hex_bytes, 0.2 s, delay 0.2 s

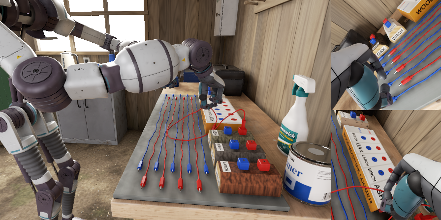R 177 259 742, -1 100 -1, 81 1 58, 0, tips 24 49 134, 28 66 136, 9 56 78. L 15 298 1276, 11 96 24, -99 9 9, 3, tips 24 -41 133, 27 -76 136, 8 -54 93. Base. Camera 377, 0 33 94, 100 0 0

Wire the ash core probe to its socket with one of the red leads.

8398406E9800800800FFF800800800800800800800800800800800800800800800F92800800800800800800800800800800800800
